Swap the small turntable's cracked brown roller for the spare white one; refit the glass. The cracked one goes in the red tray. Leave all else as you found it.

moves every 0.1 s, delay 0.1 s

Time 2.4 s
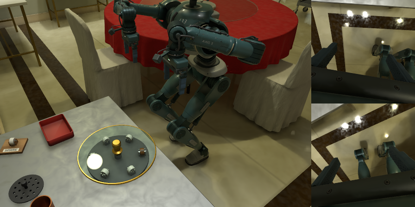C537 R469638536500600500458500591110e452594609 L518628452500600500458501591110e589595461

hold
B502501503
B508502511
B517505523
B527508535
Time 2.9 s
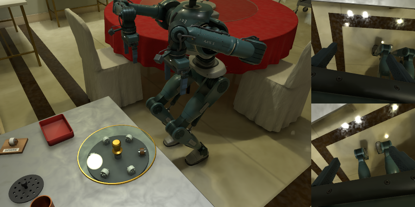C537 R468637531500600499455501589110e449594603 L520628449500600499455501589110e590595460

B535511546
B542513556
B547515564
B552517571
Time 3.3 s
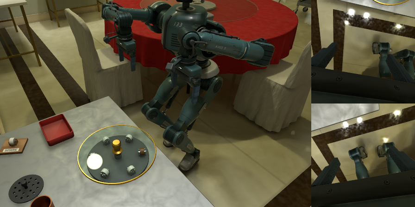C537 R466637506500600500442501581110e436594574 L529628433500600499442501581110e598595455

B556519576
B559520580
B560520581
B560520581
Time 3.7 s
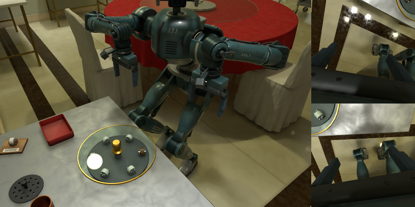C537 R470638469501600500425501566110e425594529 L548628413500600500425501566110e610595449

B558520579
B555519575
B551518570
B546516563
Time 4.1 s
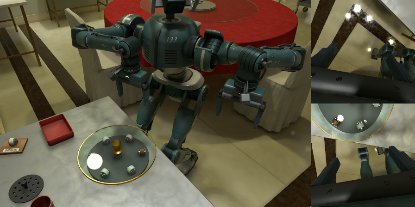C537 R482638436501600500412500548110e425594484 L570628398500600500412500548110e623595447

B540513555
B533510545
B525507534
B517504522
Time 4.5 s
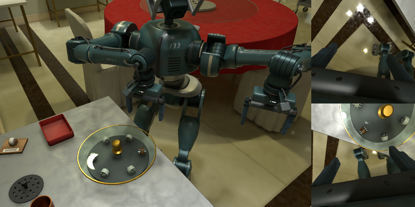C537 R493638416500600500406500535110e430594457 L586628391500600500406500535110e631595447

B508502511
hold
hold
hold
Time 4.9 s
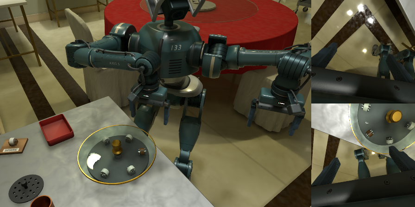C537 R495637414500600500406500534110e431594453 L588628390501600500406501534110e632595447

hold
hold
R494501504500502500460 L493502501500500500460
R486503508500505500460 L485504503500500500460e496499494
R474505514500510500460 L471506505500500500460
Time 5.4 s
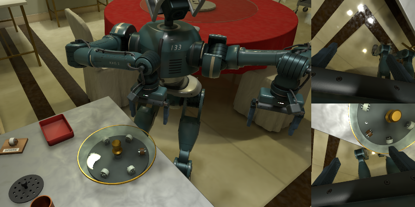C537 R493638415500600500407500535100e428594454 L586629390501600500406501534102e631595446

R464507520500514500460 L460508507500500500462
R456509525500517500460 L451510508
R454510526500517500467 L448512509
R453510527501518500500e457504534 L447513510
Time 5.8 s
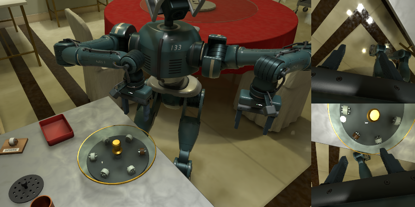C537 R478641423501600499416501554064e411597464 L569632393501600500406501534066e625589439

R453509527501518500500 L447512510
R452509527501518500500 L447511509500500501500
R453510527500518501500 L447512509
R453510527500518501500 L447512509
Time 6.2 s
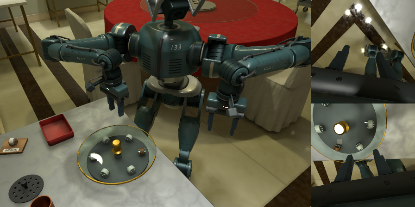C537 R458645435501600500432501574044e395600480 L548637397501600500406501534060e612581430

R453509527501518500500 L447512509
R452509527501518500500 L447512509
R453509526500518500500 L448512508
R454509527500518501500 L448511509
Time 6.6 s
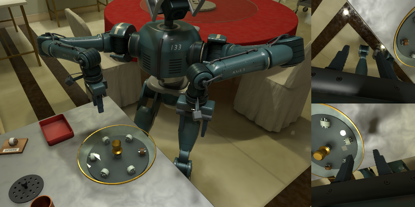C537 R438649446500600500454501589044e384604502 L525642401501600500406501534060e594577421

R454509527501517501500 L447511509e451495487
R455509526501516500500 L447512509501500501500e449497490
R459508523500515500500 L448512509e449500492
R470506517500512500500 L448512509e450504494
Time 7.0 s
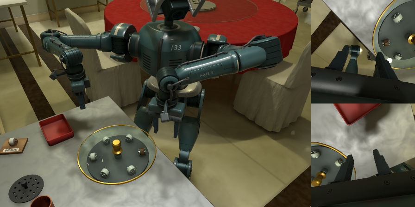C537 R419653457501600500477500597044e381608523 L503647404501600500406501534060e572576416

R481504511500508501500 L448512509e449507496
R490502505 L448512508e449509499
L448512508e449510503
L450511509
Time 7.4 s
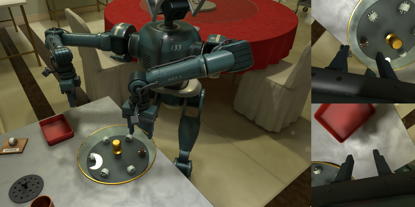C537 R412654461500600500486500599044e381609529 L482652408501600500406501534060e551579415

L454510508
L466508506
L479505503
L490502501
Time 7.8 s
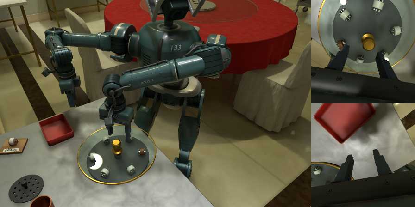C537 R412654461500600500486500599044e381609529 L465656411501600500406501534060e536585418

hold
hold
hold
L500505499500500500491
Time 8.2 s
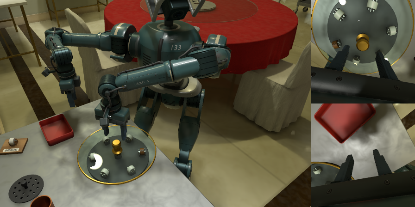C537 R412654461500600500486500599044e381609529 L463656411500600500406500534060e536585418

L500511498
L500519498
L500523498e498509498
L500525499500500501500e497509498
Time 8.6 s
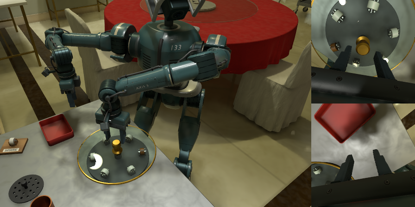C537 R412654461500600500486500599044e381609529 L463663410500600500406500534051e535588417

L500523500
L500519500
L500514500
L500507500
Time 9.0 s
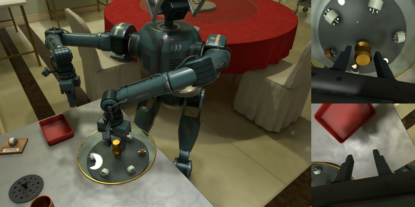C537 R412654460500600500486500599044e381609529 L463671410500600500406500534051e534592416

hold
hold
L500500500500500500467
hold
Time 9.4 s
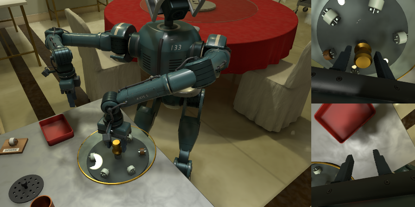C537 R412654461500600500486500599044e381609529 L463672410499600500406499534045e534592416

hold
hold
hold
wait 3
L500493500
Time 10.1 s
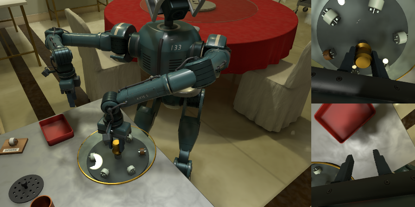C537 R412654461500600500486500599044e381609529 L463672410499600500406499534034e534592416

L500485500
L499473499
L500464498
L507458491e511479502
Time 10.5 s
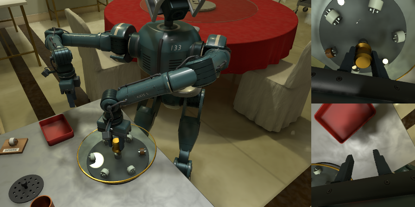C537 R412654460500600500486500599044e381609529 L463666410500600500406500534034e535589417

L515460481e517480500
L525473469e524488495
R502501500 L531488461e527499491
R507501496 L535497457e528504490
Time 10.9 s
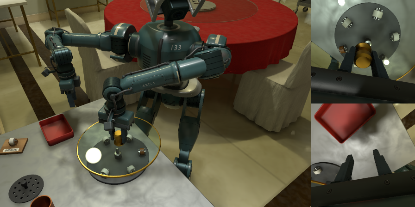C537 R412654460500600500486500599044e381609529 L470654401500600500406499534034e544585415

R515502491 L535497456e525505491
R527503484 L535496457499500500500e523504493
R538506477e502493456 L535495457e521504494
R546506472e506493446 L535496458e519506495
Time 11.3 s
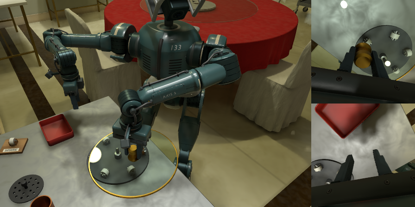C537 R420655455500600500486500599044e381608517 L485654383500600500406499534034e554587412

R548506470e511494443 L535496457e515507495
R549507471500500499500e515497442 L535497457e512508496
R549507471e520498444 L534496458e509509497
R549507471e525499445 L533496460e504510497
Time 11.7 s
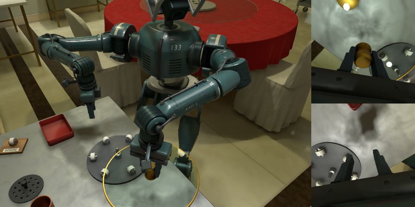C537 R440658443500600501486499599044e387606493 L500655365500600501406500534034e560592410

R549506470 L530495463e499509498
R548506470 L522495472e496507499
R549506471 L514495483e496505499
R549507471 L505496493e498503500
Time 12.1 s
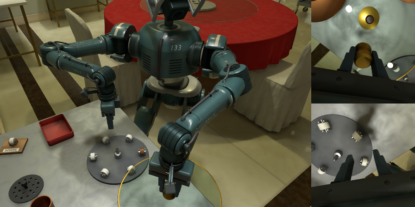C537 R461661430500600501486499599044e401606471 L511655351500600501406499534034e559595409

R548509471 Le499499501
R544515473 L499495501
R539519476
R529517483
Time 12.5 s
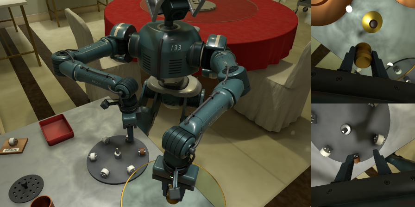C537 R480666419500600501486499599044e418609457 L512655350500600500406500534034e559596409

R518512489
R508506495
hold
hold
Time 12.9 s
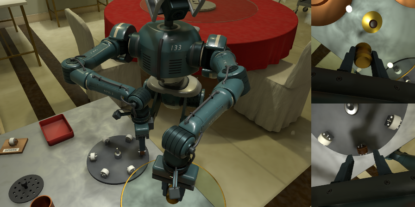C537 R487671414500600501486499599044e423611454 L512655350500600500406500534034e559596409

R499500501
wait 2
L500495501
R500499502 L500494502
hold
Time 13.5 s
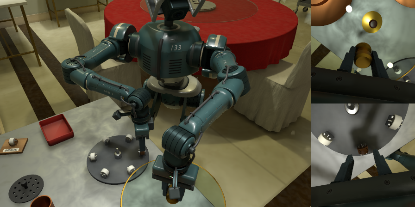C537 R487671415500600500486500599044e422611454 L512655350500600500406500534034e559595409

hold
hold
R499506500500500500497
R499513500
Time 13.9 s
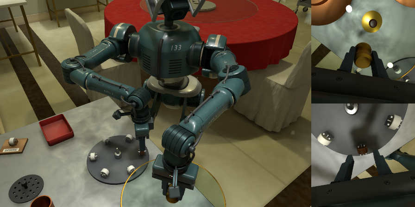C537 R487671415500600500486500599043e422612454 L512654350500600500406500534034e559595409

R500520500500501500500
R500523500
R500521500e504508498
R500516501
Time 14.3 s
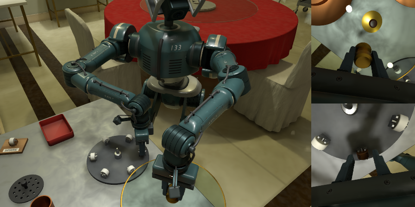C537 R487679414500600501487499599041e423616454 L512654350500600500406500534034e559595409

R500508501
hold
hold
R500499500500500501473
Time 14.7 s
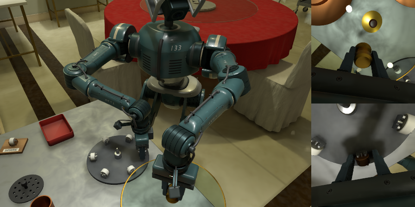C537 R487683415500600500487500599041e423617454 L512654350500600500406500534034e559595409

hold
R501499501500500500500
R500500501
hold
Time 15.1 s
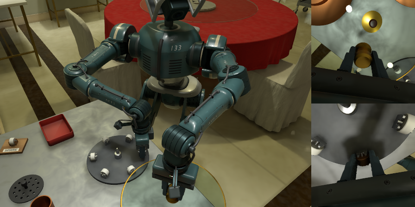C537 R487683414500600500487500599027e423617454 L512654350500600500406500534034e559595409

hold
R500493501
R500484500
R500472500
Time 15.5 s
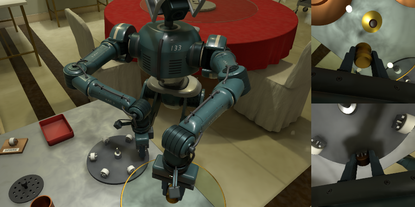C537 R487680414500600501487499599027e423616454 L512654350500600500406500534034e559596409

R498465501
R485466507
R469473512
R456486516e464490524
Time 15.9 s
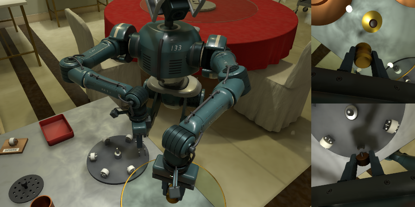C537 R480667417500600500487500599027e417609458 L512654350500600500406500534034e559596409

R451497518
R448502519
R447503519
R448502519
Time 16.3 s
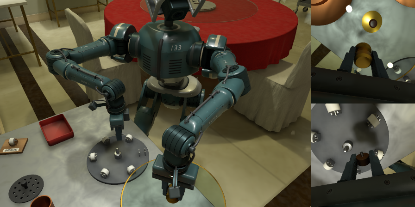C537 R459667424500600500487500599027e400609472 L512654350500600500406500534034e559595409

R449502519e470499540
R448502519500501500500
R448502519
R448503520
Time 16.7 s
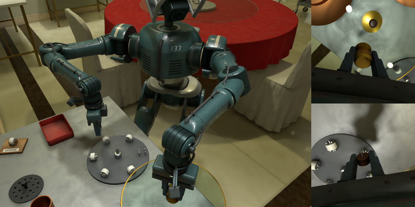C537 R437668431501600500488500599027e388610489 L512654350500600500406500534034e559596409

R448503520
R448502519e487501540
R448502519e490499539 L500496501
R448502519e493499536
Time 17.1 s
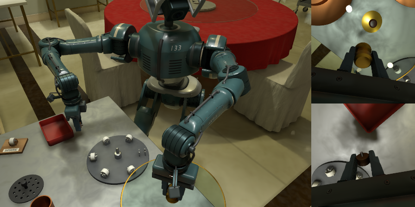C537 R416669439500600500488500599027e382610507 L512654350500600500406500534034e559595409

R448503519
R450502518500501500500
R455502517
R466501512
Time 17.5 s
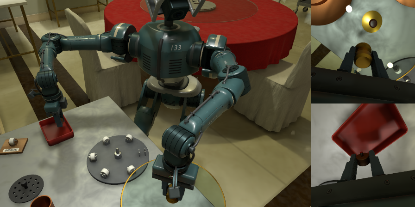C537 R395670446501600500489500599027e381611521 L512655350500600500406500534034e559595409

R478501508
R490500504
hold
hold
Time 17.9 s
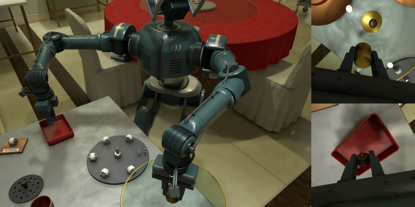C537 R389670448500600500489500599027e381612524 L512655350500600500406500534034e559595409

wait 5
R501504501
R501510501
R500518501
R500523500
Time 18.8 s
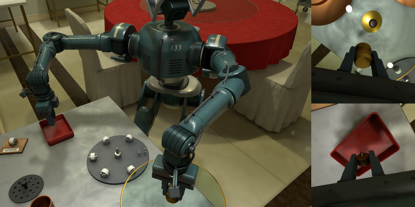C537 R389673448500600500489500599027e381613523 L512655350500600500406500534034e559595409

R500524500
R500521501
R500516501
R500512501500500500511
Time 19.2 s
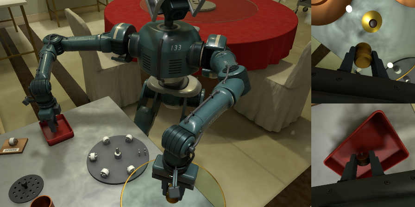C537 R389683448500600500489500599027e381615522 L512655350500600500406500534034e559595409

R500507501
hold
hold
hold
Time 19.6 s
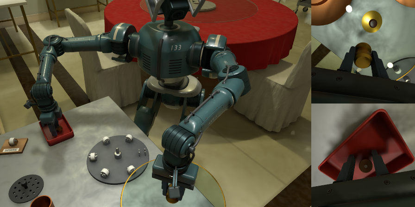C537 R389685448500600501489500599038e381615522 L512654350500600500406500534034e559595409

hold
R500491500
R499482500500500500506
R497469499e499490501
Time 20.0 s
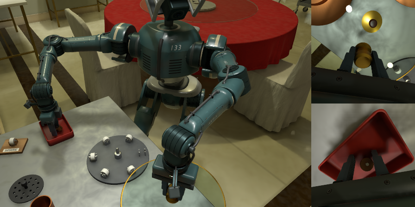C537 R389683448500600500489500599038e381615522 L512655350500600500406500534034e559595409

R491462496
R475470487
R459487479
R450498474
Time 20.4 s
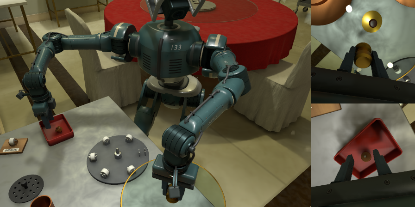C537 R382671445500600501489500599044e381612518 L512654350500600500406500534034e559595409

R448501474
R449501474
R453502476499501501500
R465502482
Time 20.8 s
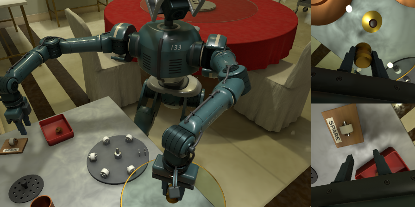C537 R361671433501600501489499599044e383612503 L512654350500600500406500534034e559595409

R476501489
R488500495
hold
hold
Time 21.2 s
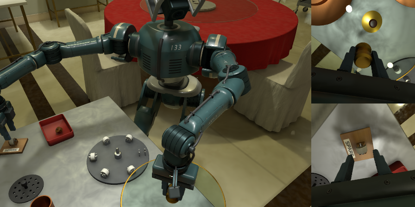C537 R353671429501600500490500599044e385613497 L512655350500600500406500534034e559595409

hold
R499506500500500501496
R499512499e501502497
R499519498e502504495
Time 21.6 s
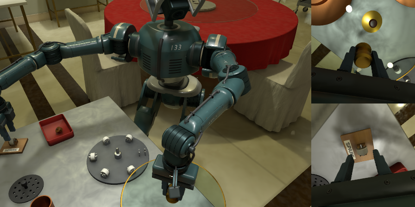C537 R352674429500600500490500599044e385614497 L512654350500600500406500534034e559595409

R500521498
R500520500
R500515500
R500508501
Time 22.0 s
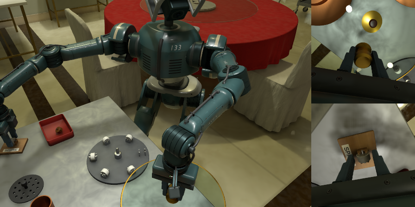C537 R352682428500600500490500599040e386616495 L512654350500600500406500534034e559595409

R500502500
hold
R500499501500500500474
hold
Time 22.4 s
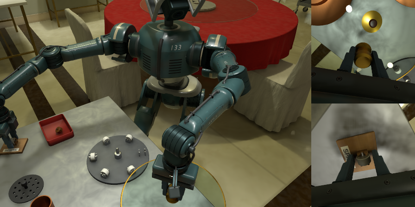C537 R352683428500600500490500599031e386617495 L512654350500600500406500534034e559595409

hold
hold
R500500500
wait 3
R500492501
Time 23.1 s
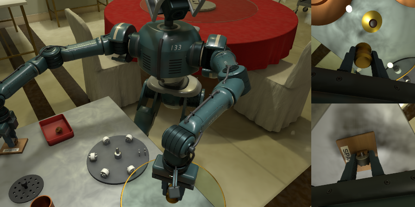C537 R352683428500600500490500599027e386617495 L512655350500600500406500534034e559595409

R500484501
R500472500
R503465500
R519468499
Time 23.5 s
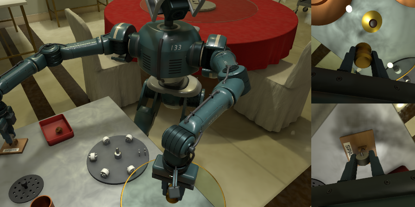C537 R353673428499600500490500599027e386613496 L512655350500600500406500534034e559595409

R536477497e496488513 Le499498500
R549488495e497491512
R554495495
R556499495
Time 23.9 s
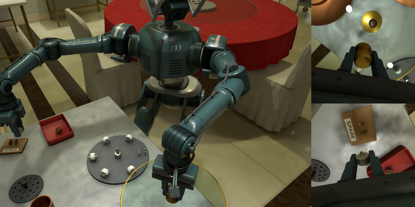C537 R371667426499600500490500599027e384610501 L512655350500600500406500534034e559596409

R556499495
R556500495
R556500494500499499500
R556500494e505496485
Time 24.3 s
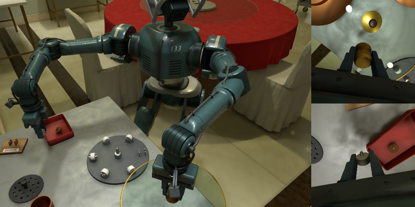C537 R394666424499600500489500599027e385610499 L512654350500600500406500534034e559596409

R555500495
R556500495
R556500495
R556499494500499500500
